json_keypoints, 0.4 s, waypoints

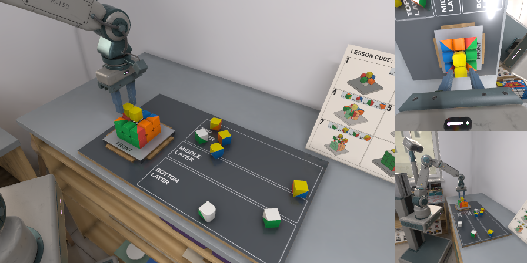R 401 260 902, 0 1 -100, -85 -53 -1, 39. Camera 325 -404 1351, 31 70 -65, 92 -40 1
{"arm": {"points": [400.4, 258.6, 1021.8, 425.5, 275.1, 902.0, 376.0, 243.9, 901.6]}}

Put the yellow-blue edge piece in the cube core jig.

{"arm": {"points": [451.8, 210.2, 1038.5, 479.4, 222.5, 918.7, 426.1, 198.4, 918.3]}}
